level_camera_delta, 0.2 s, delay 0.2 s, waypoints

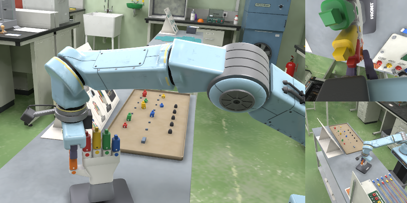R -162 369 613, -4 99 12, 31 13 -94, 15. Base. Camera 1430, 2 37 93, 100 -7 0

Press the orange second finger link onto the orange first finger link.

R501496499499501500510 B500499500
